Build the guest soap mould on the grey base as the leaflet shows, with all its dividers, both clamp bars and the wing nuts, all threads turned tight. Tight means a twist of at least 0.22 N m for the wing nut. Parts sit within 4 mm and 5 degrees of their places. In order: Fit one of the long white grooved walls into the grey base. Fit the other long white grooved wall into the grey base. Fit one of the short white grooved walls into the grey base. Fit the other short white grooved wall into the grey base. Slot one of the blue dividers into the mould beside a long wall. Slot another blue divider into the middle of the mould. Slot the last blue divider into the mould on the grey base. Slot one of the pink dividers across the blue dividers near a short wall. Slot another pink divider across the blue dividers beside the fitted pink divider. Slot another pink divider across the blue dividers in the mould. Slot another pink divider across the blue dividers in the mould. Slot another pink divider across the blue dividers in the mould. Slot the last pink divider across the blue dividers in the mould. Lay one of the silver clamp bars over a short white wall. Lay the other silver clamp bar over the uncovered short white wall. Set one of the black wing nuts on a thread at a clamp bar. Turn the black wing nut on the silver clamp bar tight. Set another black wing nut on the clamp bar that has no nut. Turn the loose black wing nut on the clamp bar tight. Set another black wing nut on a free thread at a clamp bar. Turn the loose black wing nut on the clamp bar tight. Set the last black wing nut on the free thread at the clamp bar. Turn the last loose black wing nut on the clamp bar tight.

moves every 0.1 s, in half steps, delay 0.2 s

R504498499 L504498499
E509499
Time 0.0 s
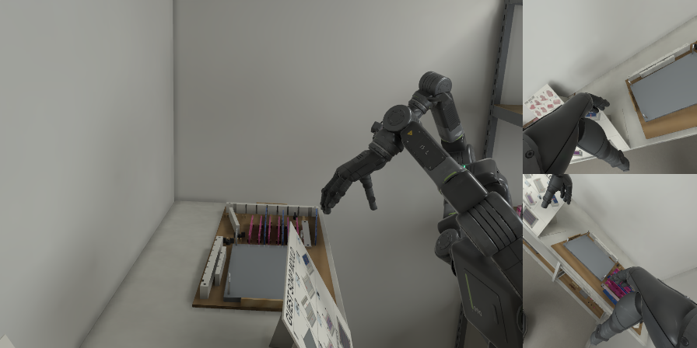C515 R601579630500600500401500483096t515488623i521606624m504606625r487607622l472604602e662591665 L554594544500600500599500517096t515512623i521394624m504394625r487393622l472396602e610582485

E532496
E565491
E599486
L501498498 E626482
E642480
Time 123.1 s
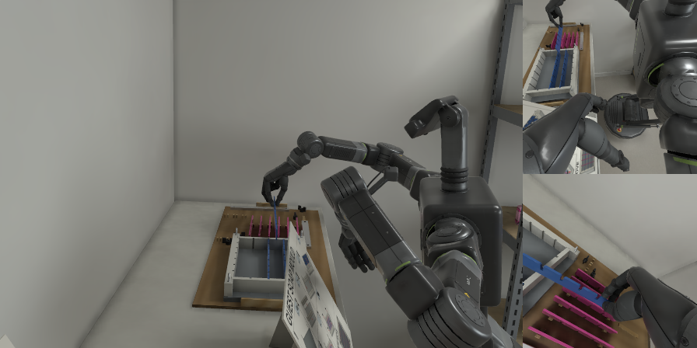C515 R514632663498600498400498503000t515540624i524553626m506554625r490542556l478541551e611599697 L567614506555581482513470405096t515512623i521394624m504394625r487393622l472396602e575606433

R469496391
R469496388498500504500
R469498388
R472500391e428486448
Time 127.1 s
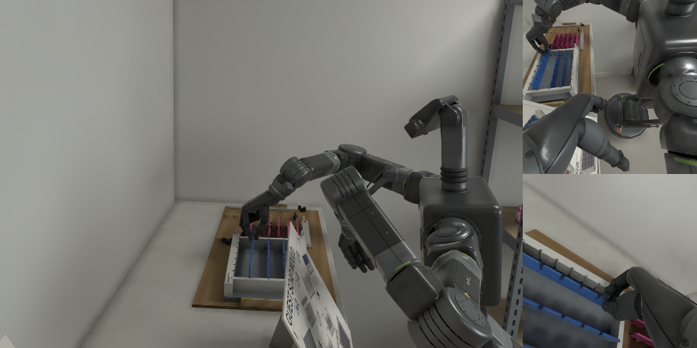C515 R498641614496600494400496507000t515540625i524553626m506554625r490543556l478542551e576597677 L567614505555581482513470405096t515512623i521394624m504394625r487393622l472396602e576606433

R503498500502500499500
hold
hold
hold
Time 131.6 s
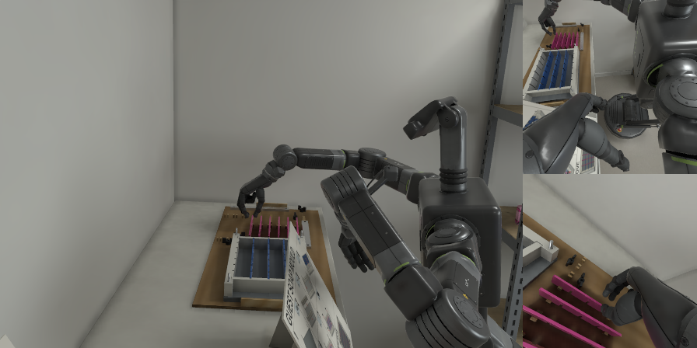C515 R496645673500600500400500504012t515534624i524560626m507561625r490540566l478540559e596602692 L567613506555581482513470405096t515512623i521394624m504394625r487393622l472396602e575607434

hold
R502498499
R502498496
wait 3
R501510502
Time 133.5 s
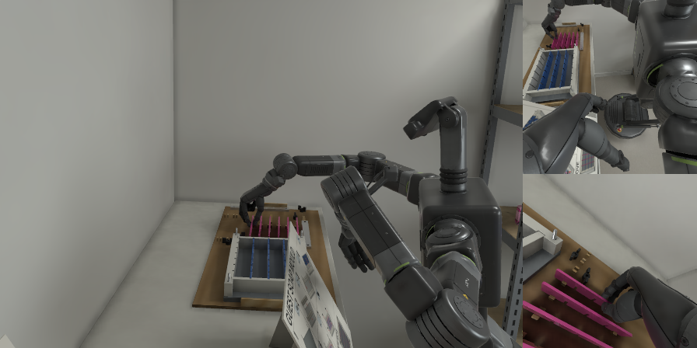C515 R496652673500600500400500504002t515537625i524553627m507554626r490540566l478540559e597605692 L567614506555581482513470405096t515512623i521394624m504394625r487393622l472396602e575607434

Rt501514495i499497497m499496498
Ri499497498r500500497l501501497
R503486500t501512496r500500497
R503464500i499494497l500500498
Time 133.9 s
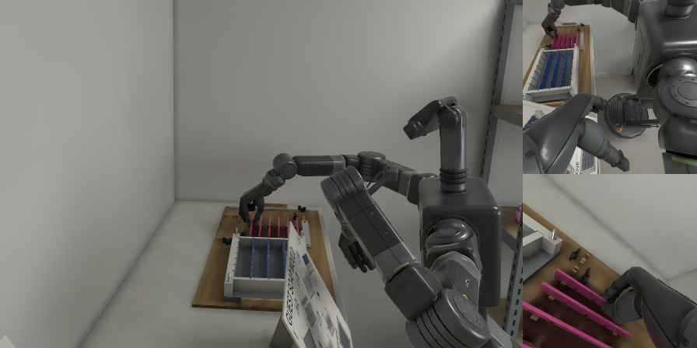C515 R496653673500600500400500504000t515538624i524553626m506553624r490540563l479540557e597605692 L567614506555581482513470405096t515512623i521394624m504394625r487393622l472396602e575607434

R502440499500494500500t501510497r500500497l500500498
R503428497500488500500e500470497
R505428488500478500500m500495498r500501497l500501498
R506438476498468501500
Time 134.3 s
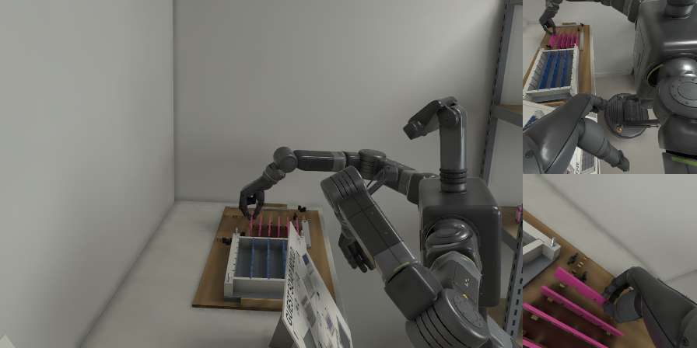C515 R496645673500600500400500502000t515539624i524553625m506554624r490540560l479540554e597604692 L567614506555581482513470405096t515512623i521394624m504394625r487393622l472396602e575607434

R509454464498460501500r500501498l500501498
R508464457498458501500
R510472450500458500500
R511478447500460500500r500501499l500500499
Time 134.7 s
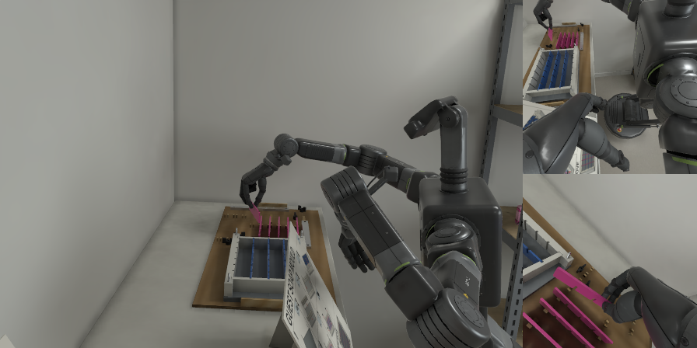C515 R497634668499600499402499480000t515539624i524553625m506553625r490541557l478541552e596600691 L567614506555581482513470405096t515512623i521394624m504394625r487393622l472396602e575607434

R512484446500460500500
R512486446498458501500
R514490444498458501500t502510496r500501499
R514492444498460501500e480502488
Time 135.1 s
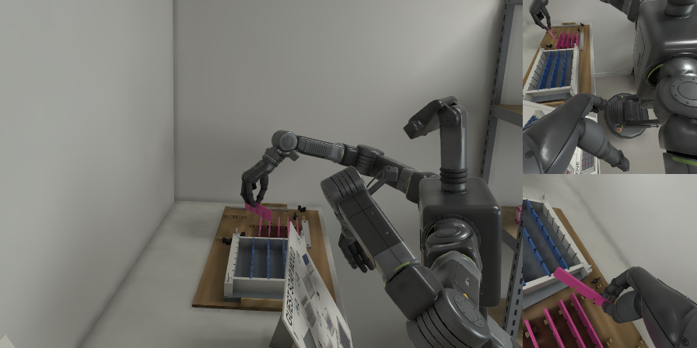C515 R499630656499600499413499450000t515539624i524553625m506553625r490542556l478542551e592600689 L567614506555581482513470405096t515512623i521394624m504394625r487393622l472396602e575607434

R512494443498460501500e477498485
R511494444498460501500
R511494444497458500500
R512498446497458500500
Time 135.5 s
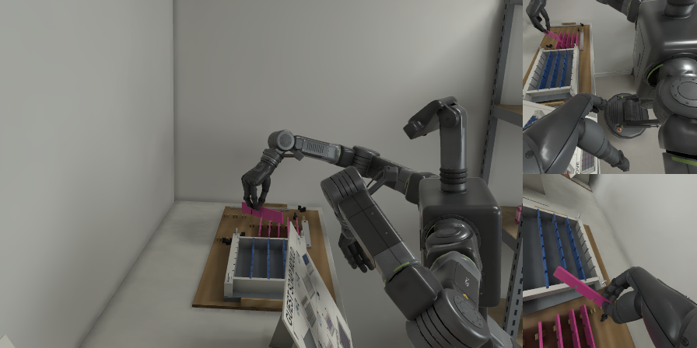C515 R500629646498600498428498431000t515539623i524553625m506553625r490543556l478542551e589600687 L567613506555581482513470405096t515512623i521394624m504394625r487393622l472396602e575607434

R512500446497460500500
R514500444498460501500
R512502446500460500500
R512504446500458500500
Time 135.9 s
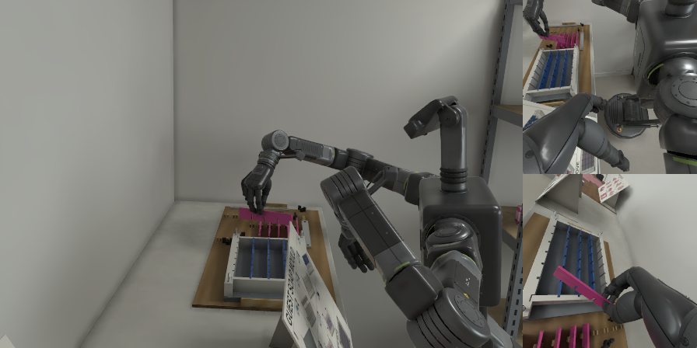C515 R502629634499600497453497412000t515538623i524553625m506553625r490543556l478542551e582602682 L567614506555581482513470405096t515512623i521394624m504394625r487393622l472396602e575607434

R512508446497458500500e466502468
R512514449497460500500
R511524457498462501500
R509534467498464501500t501510497m500494497
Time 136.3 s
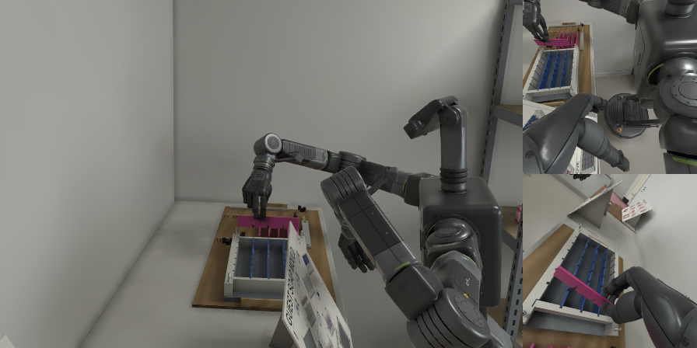C515 R504631624500600496477496403000t515539623i524553625m506553625r490543556l478542551e576603678 L567614505555581482513470405096t515512623i521394624m504394625r487393622l472396602e575607434

R506532482499474498500
hold
R503502500500496500500
R504498502
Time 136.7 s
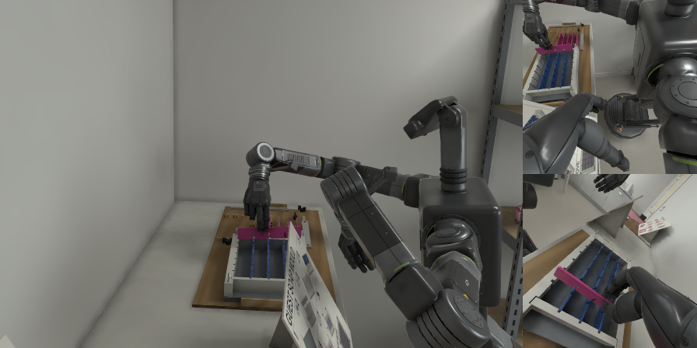C515 R505637618501600495497495400000t515538624i524553625m507553624r490543556l478542551e571606672 L567614505555581482513470405096t515512623i521394624m504394625r487393622l472396602e575607434

hold
hold
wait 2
R503498503
hold
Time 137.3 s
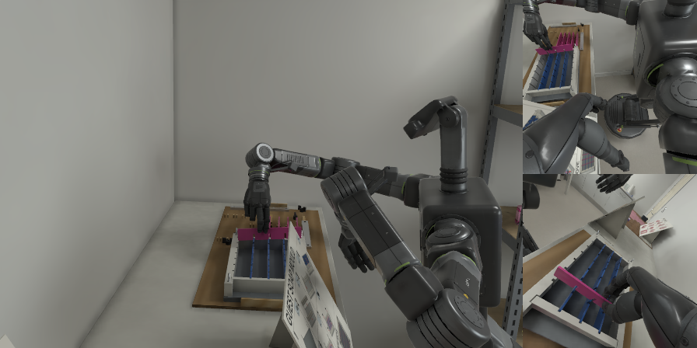C515 R505637618501600495498495400000t515538624i524553625m507553624r490543556l478542551e571606672 L567614505555581482513470405096t515512623i521394624m504394625r487393622l472396602e575607434

hold
hold
R503506500502500509500
R506514501503500516500
R506512501501500514500
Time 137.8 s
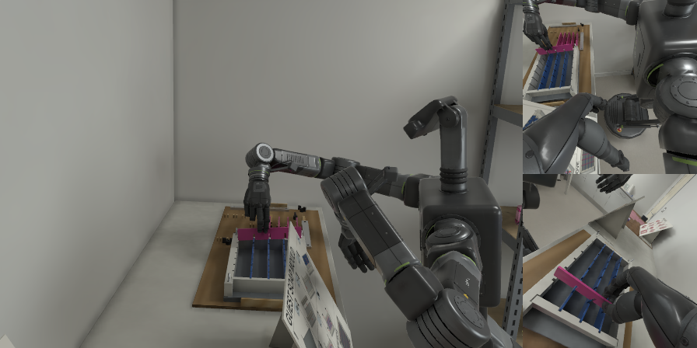C515 R505637618501600495498495400000t515538624i524553625m507553624r490543556l478542551e571606672 L567614505555581482513470405096t515512623i521394624m504394625r487393622l472396602e575607434

hold
hold
Rt502510497m499494497
hold
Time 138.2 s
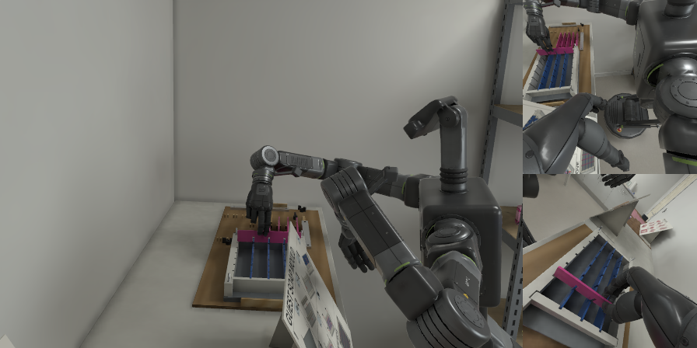C515 R505639618493600497499497400000t515538624i524553625m507553624r490543556l478542551e573608675 L567614506555581482513470405096t515512623i521394624m504394625r487393622l472396602e575607434

hold
R503500500
R503502500501500502500
R501508502
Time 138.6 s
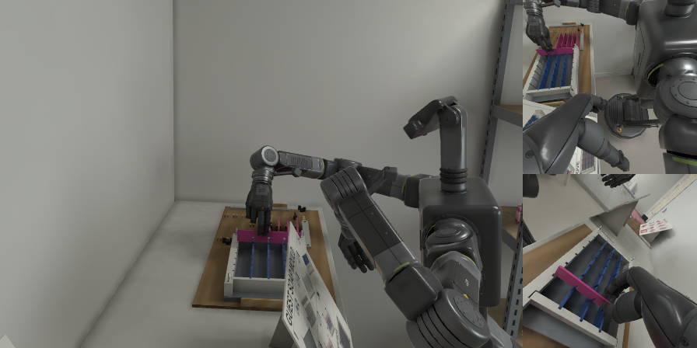C515 R505639618493600497499496400000t516538624i524553625m506553624r490543556l478542551e573608675 L567614505555581482513470405096t515512623i521394624m504394625r487393622l472396602e575607434

R501510502
R503508503
hold
Ri498495499
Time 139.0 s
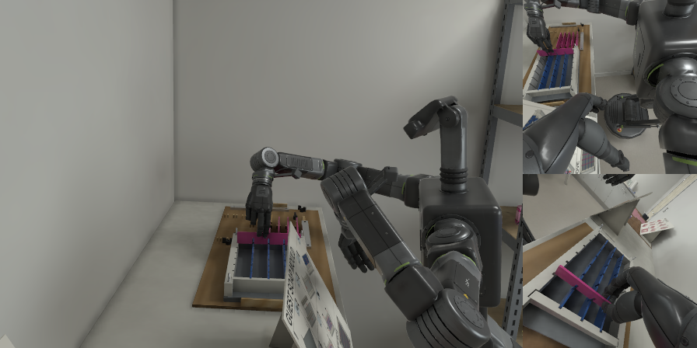C515 R505641618493600497499497400000t516538624i524553625m506553624r490543556l478542551e573609675 L567614505555581482513470405096t515512623i521394624m504394625r487393622l472396602e575607434

hold
hold
R500498500506498501500
R499500498510498502500
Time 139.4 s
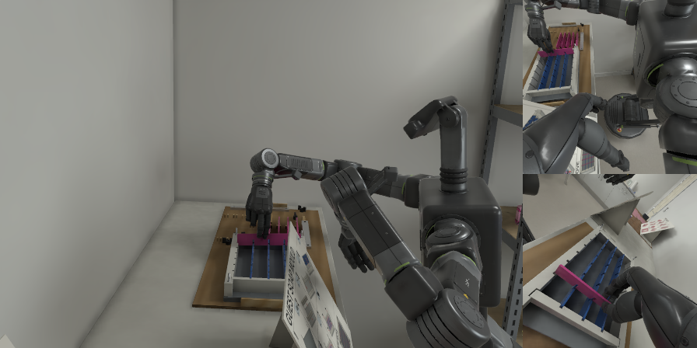C515 R505641618493600497499497400000t516538624i523553626m506553624r490543556l478542551e573609675 L567614505555581482513470405096t515512623i521394624m504394625r487393622l472396602e575607434

R500500497508498504500
hold
hold
hold
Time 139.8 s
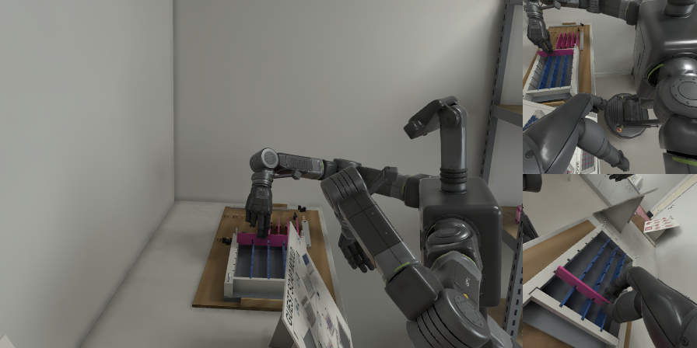C515 R505642618492600502500502400000t516538624i523553626m506553624r490543556l478542551e573608674 L567614505555581482513470405096t515512623i521394624m504394625r487393622l472396602e575607434

R501498502
hold
hold
R501508502
R503520503
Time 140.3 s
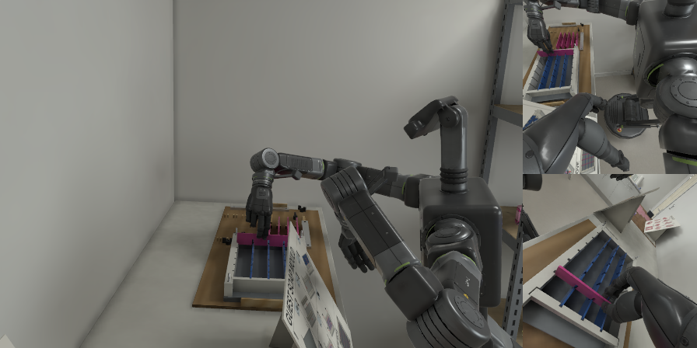C515 R505642618492600502500502400000t516538624i523553626m506553624r490543556l478542551e573608674 L567614505555581482513470405096t515512623i521394624m504394625r487393622l472396602e575607434

R503526503499500498500
R501524502
R501518502
R501516502500498500500e500502500
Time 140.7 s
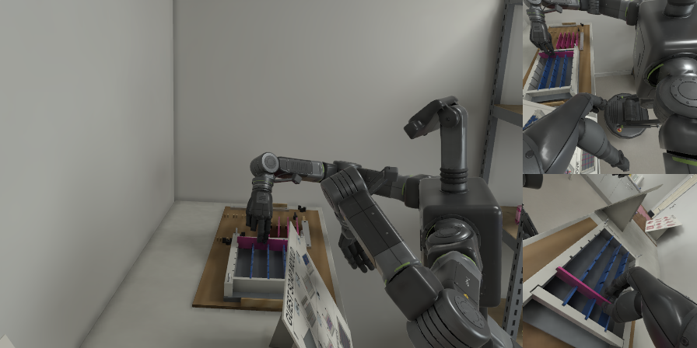C515 R505646618492600501500501400000t516538624i523553626m506553624r490543556l478542551e573610674 L567614505555581482513470405096t515512623i521394624m504394625r487393622l472396602e575607434

R501512502
R501508502
R503506500
hold
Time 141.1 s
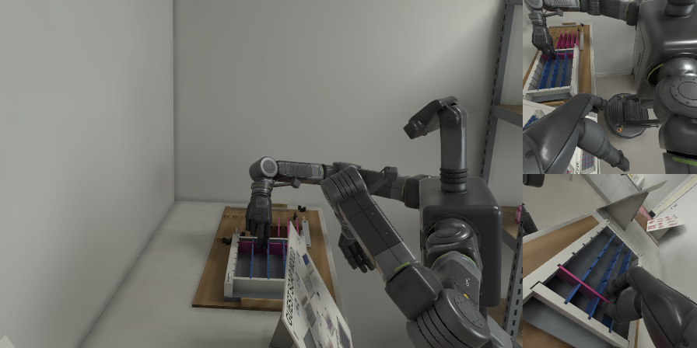C515 R505649618492600501501501400000t516538624i523553626m506553624r490543556l478542551e573611674 L567614505555581482513470405096t515512623i521394624m504394625r487393622l472396602e575607434

Rt500510497
hold
R504500502499500498500
hold
hold
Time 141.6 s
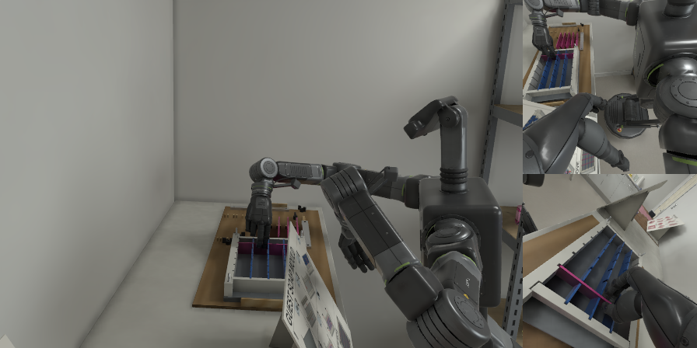C515 R505649618493600501501501400000t515538624i523553626m506552624r490543556l478542551e573611674 L567614505555581482513470405096t515512623i521394624m504394625r487393622l472396602e575607434

R501500502t501505498i500498499m500497498
Rt500499500i500499500m500499500
Ri500501500m500501500
Rt500499500i500502500m500502500
